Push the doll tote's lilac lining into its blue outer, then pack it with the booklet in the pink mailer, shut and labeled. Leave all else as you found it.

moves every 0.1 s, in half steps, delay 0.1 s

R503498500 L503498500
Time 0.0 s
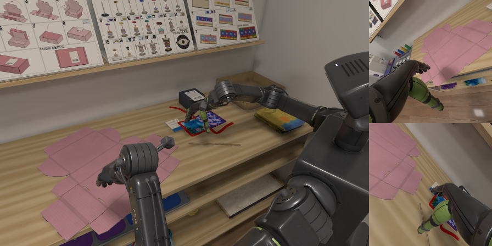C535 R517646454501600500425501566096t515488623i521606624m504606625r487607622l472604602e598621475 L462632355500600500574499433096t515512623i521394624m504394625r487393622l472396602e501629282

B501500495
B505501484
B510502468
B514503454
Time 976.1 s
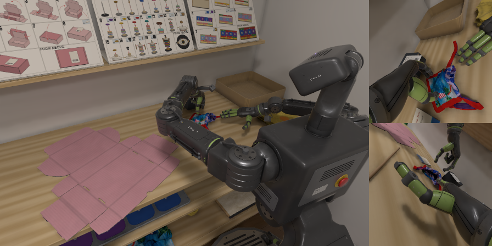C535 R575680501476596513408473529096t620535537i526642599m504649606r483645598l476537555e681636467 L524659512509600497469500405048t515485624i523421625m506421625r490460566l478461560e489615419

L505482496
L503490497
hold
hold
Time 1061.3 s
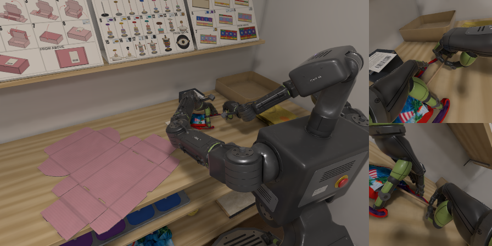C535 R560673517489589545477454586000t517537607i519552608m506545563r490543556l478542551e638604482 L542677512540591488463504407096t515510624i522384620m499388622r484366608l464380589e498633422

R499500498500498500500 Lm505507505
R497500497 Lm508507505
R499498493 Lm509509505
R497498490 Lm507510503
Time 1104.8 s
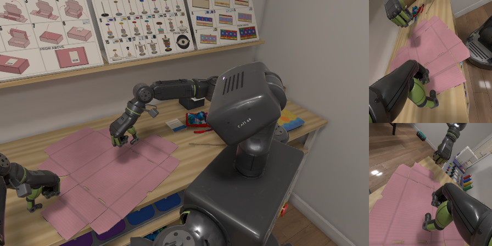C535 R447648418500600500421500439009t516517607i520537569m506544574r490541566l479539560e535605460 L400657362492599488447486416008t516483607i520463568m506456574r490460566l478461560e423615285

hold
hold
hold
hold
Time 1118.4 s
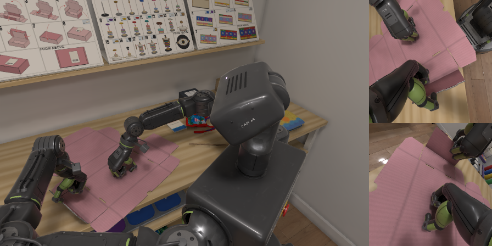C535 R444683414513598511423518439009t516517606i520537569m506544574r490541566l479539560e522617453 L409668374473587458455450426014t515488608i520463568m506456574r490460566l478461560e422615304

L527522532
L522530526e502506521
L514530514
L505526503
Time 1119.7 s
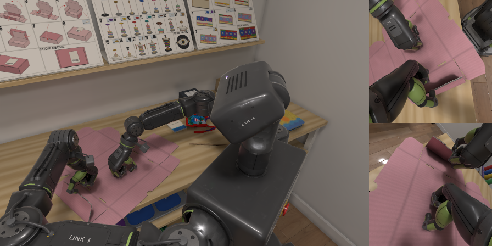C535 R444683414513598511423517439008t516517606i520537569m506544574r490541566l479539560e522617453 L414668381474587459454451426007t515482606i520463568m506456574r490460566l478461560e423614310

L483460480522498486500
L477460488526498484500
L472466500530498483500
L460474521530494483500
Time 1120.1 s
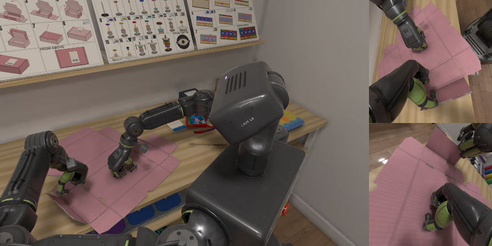C535 R443683414514598511423518439009t516517607i520537569m506544574r490541566l479539560e522617453 L409660377485596475451471418008t516483607i520463568m506456574r490460566l478461560e422615299

L448482538528490484500
L441494547527490485500
L438508547524490488500
L437530540516488491500e505514553
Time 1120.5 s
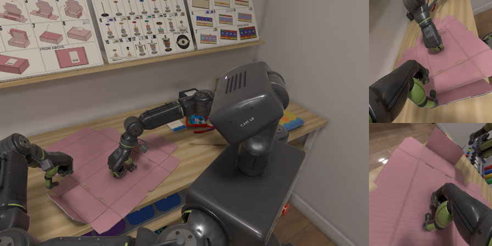C535 R443683414514598511423518439009t516517607i520537569m506544574r490541566l479539560e522617453 L400658385497600494454493412008t516483607i520463568m506456574r490460566l478461560e422618304

L438548532510488497500
L453562521506490500500
L469572513503492500500
L484570506
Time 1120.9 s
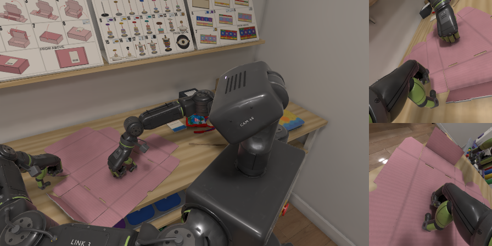C535 R443683414514598511423518439009t516517607i520537569m506544574r490541566l479539560e522617453 L386669393502600503462504408008t516483607i520463568m506456574r490460566l478461560e424624318

L498560504
L505542506
L508526509
L510510512
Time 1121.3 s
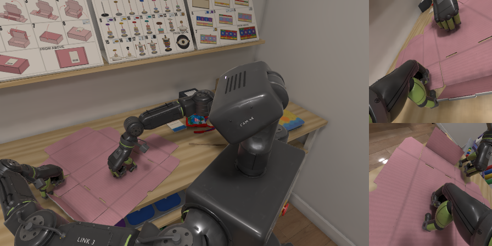C535 R443683414514598511423518439009t516517607i520537569m506544574r490541566l479539560e522617453 L385681394502600503463504407008t516483607i520463568m506456574r490460566l478461560e426628320

L512502514500498500500
L510496512
L512490511500500500500
L510484512498500501500
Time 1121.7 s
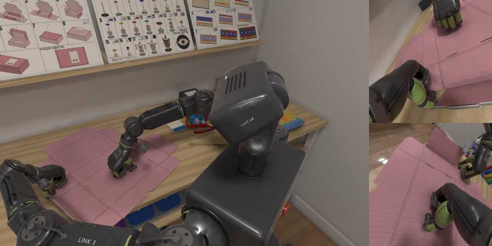C535 R443683413514598511423518439009t516516607i520537569m506544574r490541566l479539560e522617453 L386682395501600503464503407010t515485607i520463568m506456574r490460566l478461560e426629320

L510478512496500501500
L513474512490500503500
L514474514482500507500
L517478517476502509500
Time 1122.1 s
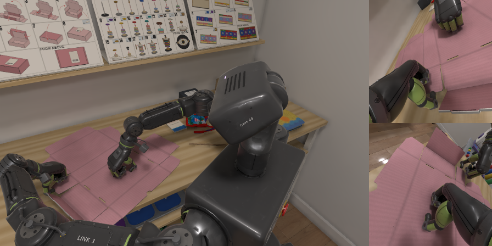C535 R443683414514598511423518439009t516516607i520537569m506544574r490541566l479539560e522617453 L387678396499600497464497407011t514485608i520463568m506456574r490460566l478461560e426625322

L517478520471500512500
L515480518468500511500e518460558
L512480514471500512500
L508482509478500511500
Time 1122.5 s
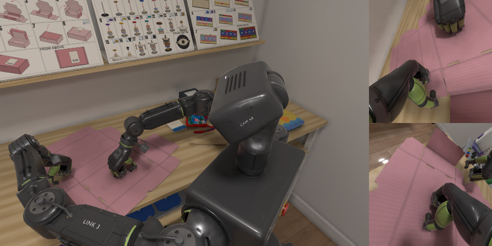C535 R443683414514598511423517439008t516517606i520537569m506544574r490541566l479539560e522617453 L390674399492597479464477410009t516483607i520463568m506456574r490460566l478461560e428619331

R504514499500500500500 L507486505485500507500
L504492502493498504500
hold
hold
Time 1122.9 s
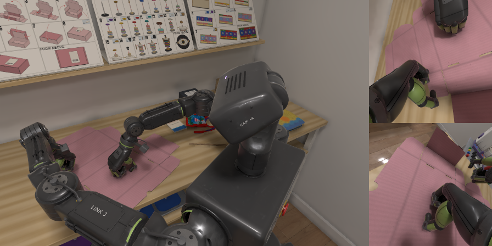C535 R443683414514598512423518439008t516517606i520537569m506544574r490541566l479539560e522617453 L391671400487593467466464413008t516483607i520463568m506456574r490460566l478461560e431615337

hold
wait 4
L499502496503502497500
L495506491510502494500
L490512485519500492500
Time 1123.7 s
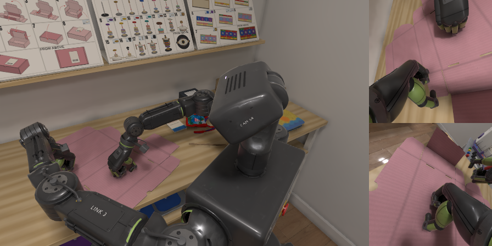C535 R443683414514598512423518439008t515517606i520537569m506544574r490541566l479539560e522617453 L390671400487594468465465413008t516483607i520463568m506456574r490460566l478461560e431616337

L486516480528500490500
L484518477531500487500
L484520477531500487500
L487522482528500490500
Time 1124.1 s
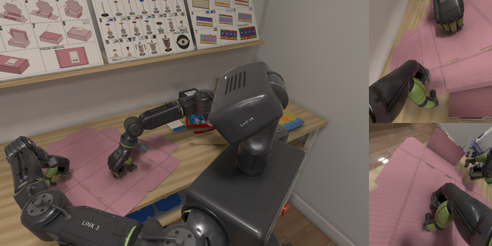C535 R443683414514598512423518439009t515517606i520537569m506544574r490541566l479539560e522617453 L387676396496599489463488408008t516483607i520463568m506456574r490460566l478461560e426623324

L491524486522500492500
L499524496513500494500
L505520503506500498500
L509514511
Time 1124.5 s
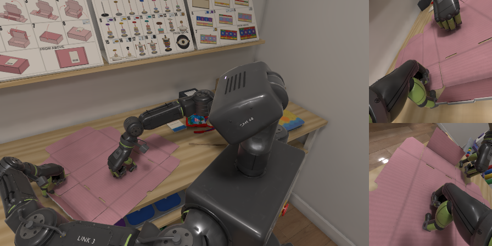C535 R443683414514598512423518439009t515517606i520537569m506544574r490541566l479539560e522617453 L386680395501600502463503407008t516483607i520463568m506456574r490460566l478461560e426628320

L510504512
L510504512
L512504514
hold
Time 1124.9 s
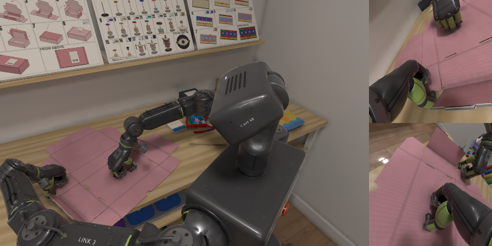C535 R443683413514598512423518439009t515517607i520537569m506544574r490541566l479539560e522617453 L387682396501600503463503407010t516485607i520463568m506456574r490460566l478461560e426628321

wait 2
L509502508
L509500508
L508496506
L508490506
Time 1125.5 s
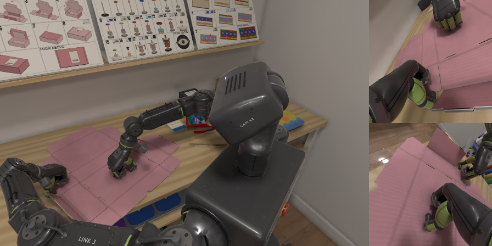C535 R443683414514598512423518439009t515516607i520537569m506544574r490541566l479539560e522617453 L387682396501600503463503407010t515485608i520463568m506456574r490460566l478461560e426628321

L508484509500500500500
L508478509496500501500
L512478511491500502500
L513478512487500506500
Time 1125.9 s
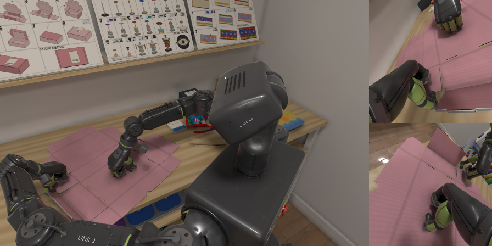C535 R443683414514598512423518439009t515517607i520537569m506544574r490541566l479539560e522617453 L387679397500600501463501407011t515485608i520463568m506456574r490460566l478461560e426627321

L516478516479500510500
L515476518472500510500
L518478521469500510500e518462555
L519478523471500512500e519460560
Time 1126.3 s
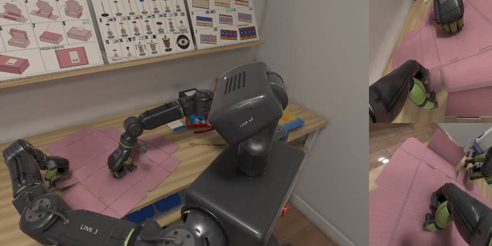C535 R443683414514598512423518439009t515517607i520537569m506544574r490541566l479539560e522617453 L388675398494598484463483409011t514486608i520463568m506456574r490460566l478461560e427622326

L514480517475500511500e521472547
Re501506502 L509484508485500507500e514484532
L504490502493500504500
L500494500
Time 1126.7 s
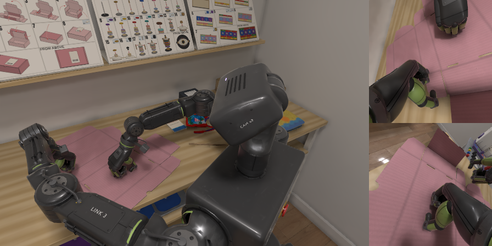C535 R444683414514598512423518439008t515517606i520537569m506544574r490541566l479539560e522617453 L391671401488595470465467412008t516483607i520463568m506456574r490460566l478461560e430616336

hold
hold
L497500497506500498500
L494504492512500495500
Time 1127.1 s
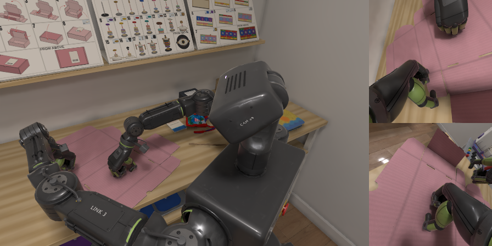C535 R443683414514598512423518439008t515517606i520537569m506544574r490541566l479539560e522616453 L391671401488595471465468412008t516483607i520463568m506456574r490460566l478461560e430616336

L490510485519500492500
L487514482527502488500
L483516480531502487500
L482518481531500487500
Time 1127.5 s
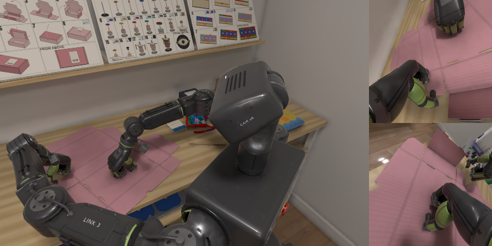C535 R443683414514598512423518439009t515517606i520537569m506544574r490541566l479539560e522616453 L388674398494599485462484409008t516483607i520463568m506456574r490460566l478461560e427619329

L486522483525500489500
L491526489518500493500
L499526498510500497500
L505522506
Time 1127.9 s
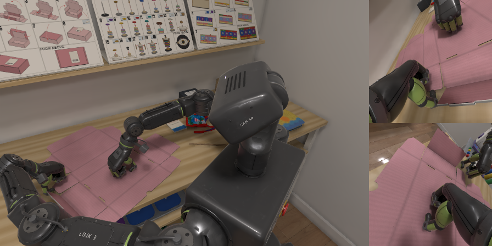C535 R443683414514598512423518439009t515517607i520537569m506544574r490541566l479539560e522616453 L386679396501600502462502408008t516483607i520463568m506456574r490460566l478461560e426626323

L511516509
L513506512
L513500515
L514496517
